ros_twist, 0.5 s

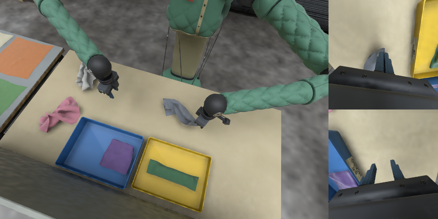R 688 -271 144, 1 -1 -100, -100 2 -1, 40. L 691 208 116, 3 -3 -100, 92 -39 4, 2. Base. Camera 988 84 847, -39 -9 -92, -31 95 4

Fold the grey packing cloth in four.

right_twist: {linear: {x: 0.000, y: 0.001, z: 0.000}, angular: {x: 0.00, y: 0.00, z: 0.00}}
right_gripper: {position: 0.041}
left_twist: {linear: {x: 0.037, y: 0.098, z: -0.089}, angular: {x: 0.05, y: 0.07, z: 0.01}}
left_gripper: {position: 0.000}
cmd_vel: {linear: {x: 0.000, y: 0.000}, angular: {z: 0.000}}
